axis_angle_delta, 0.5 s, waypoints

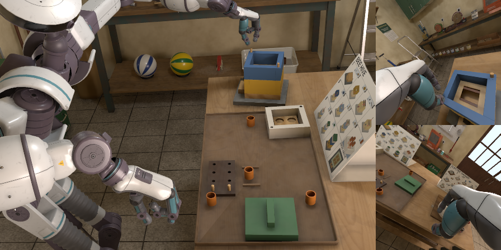R 395 -498 281, -1 0 -100, 99 -13 -1, 21, tips 21 29 153, 23 86 155, 9 55 93. L 778 529 243, 9 1 -100, -85 -52 -8, 7, tips 22 -39 153, 24 -78 155, 9 -54 92. Base. Camera 516 -1236 1054, -3 82 -57, 99 -4 -10

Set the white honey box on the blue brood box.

right position: 0.1 -0.1 0.0; gripper: 2.1; thumb: 0.0 0.0 0.0; index: 0.0 0.0 0.0; middle: 0.0 0.0 0.0
left position: 3.4 -13.4 0.3; rotation: 0.05 0.18 -0.98 11.5; gripper: 0.7; thumb: 0.0 0.0 0.0; index: 0.0 -0.1 0.0; middle: 0.0 0.0 0.0
base: 0.0 0.0 0.0
